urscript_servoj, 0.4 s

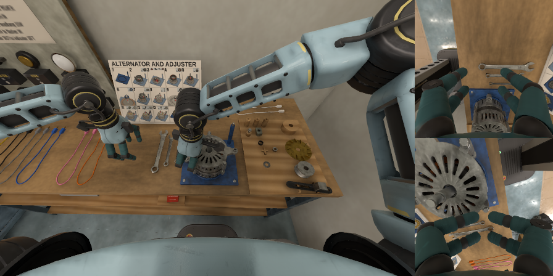R joints 119 6 -115 108 -68 57 107, 353 55 147, 3 9 -100, -96 29 0, 12, tips 19 -14 109, 19 14 109, -19 13 109, -19 -13 109. L joints 108 72 -108 128 -86 86 54, 379 260 164, 1 0 -100, 100 0 1, 55, tips 19 35 132, 19 -36 131, -19 -35 131, -19 35 131. Torso joints 738. Base. Head 0 54. Camera 126 2 576, 58 0 -81, 0 -100 0
servoj([2.0826, 0.1090, -2.0157, 1.8928, -1.1899, 0.9991, 1.8701]) # right
rq_move(228) # right
set_thumb([0.019, -0.014, 0.109]) # right
set_index([0.019, 0.014, 0.109]) # right
set_middle([-0.019, 0.013, 0.109]) # right
set_ring([-0.019, -0.013, 0.109]) # right
servoj([1.8910, 1.2650, -1.8765, 2.2320, -1.5013, 1.5084, 0.9467]) # left
rq_move(130) # left
set_thumb([0.019, 0.035, 0.132]) # left
set_index([0.019, -0.036, 0.131]) # left
set_middle([-0.019, -0.035, 0.131]) # left
set_ring([-0.019, 0.035, 0.131]) # left
set_torso([0.738])
set_base([0.000, 0.000, 0.0000])
set_head([0.0015, 0.9498])

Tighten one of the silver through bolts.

servoj([1.9713, 0.2417, -1.9352, 1.9620, -1.2299, 1.1232, 0.8648]) # right
set_index([0.019, 0.014, 0.110]) # right
set_ring([-0.019, -0.012, 0.108]) # right
servoj([1.8903, 1.2658, -1.8773, 2.2327, -1.5028, 1.5079, 0.9466]) # left
set_thumb([0.019, 0.036, 0.131]) # left
set_index([0.019, -0.035, 0.131]) # left
set_ring([-0.019, 0.034, 0.131]) # left
set_base([0.000, 0.000, 0.0001])
set_head([-0.0001, 0.9497])
